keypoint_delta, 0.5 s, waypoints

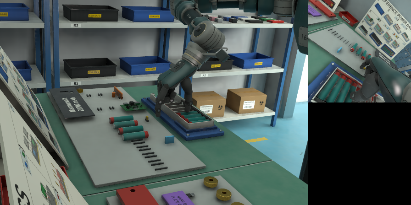R 79 375 957, 3 100 0, -90 3 -43, 53, tips 14 0 124, 15 92 125, 6 44 74, -10 40 65, -21 39 59. Base. Camera 419, 3 35 94, 100 -7 0

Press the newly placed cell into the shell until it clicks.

R497479493486502495495496500t503504501i500500500m500500500r500500500l500500499 B500500500
